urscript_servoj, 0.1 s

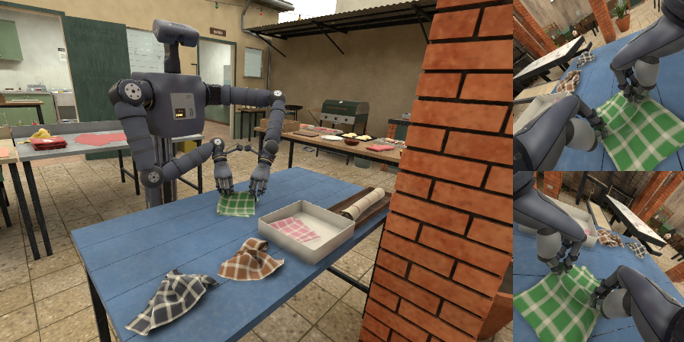R joints 19 2 -69 109 -25 -115 99, 379 32 69, 14 10 -99, 78 -62 5, 0, tips 16 41 124, 22 53 126, 5 51 125, -12 46 119, -28 49 109. L joints 91 39 -130 101 -58 14 143, 459 93 69, -12 -10 -99, -38 92 -5, 0, tips 18 -37 124, 22 -52 126, 7 -47 124, -13 -46 121, -27 -49 109. Torso joints 762. Base. Camera 1105 -740 529, -57 75 -32, 79 62 4
servoj([0.3323, 0.0328, -1.2128, 1.8955, -0.4325, -2.0120, 1.7234]) # right
rq_move(255) # right
set_thumb([0.016, 0.041, 0.124]) # right
set_index([0.022, 0.053, 0.126]) # right
set_middle([0.005, 0.051, 0.125]) # right
set_ring([-0.012, 0.046, 0.119]) # right
set_little([-0.028, 0.049, 0.109]) # right
servoj([1.5823, 0.6804, -2.2760, 1.7560, -1.0045, 0.2476, 2.4991]) # left
rq_move(255) # left
set_thumb([0.018, -0.037, 0.124]) # left
set_index([0.022, -0.052, 0.126]) # left
set_middle([0.007, -0.047, 0.124]) # left
set_ring([-0.013, -0.046, 0.121]) # left
set_little([-0.027, -0.049, 0.109]) # left
set_torso([0.762])
set_base([0.000, 0.000, 0.0000])

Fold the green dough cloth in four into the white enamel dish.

servoj([0.3317, 0.0336, -1.2136, 1.8942, -0.4318, -2.0108, 1.7249]) # right
set_thumb([0.021, 0.080, 0.101]) # right
set_index([0.019, 0.028, 0.114]) # right
set_middle([0.005, 0.041, 0.119]) # right
set_ring([-0.012, 0.047, 0.119]) # right
set_little([-0.028, 0.050, 0.109]) # right
servoj([1.5108, 0.7217, -2.1709, 1.7547, -1.1729, 0.3104, 2.6151]) # left
set_thumb([0.020, -0.076, 0.103]) # left
set_index([0.018, -0.026, 0.113]) # left
set_middle([0.005, -0.039, 0.120]) # left
set_base([0.000, 0.000, -0.0001])
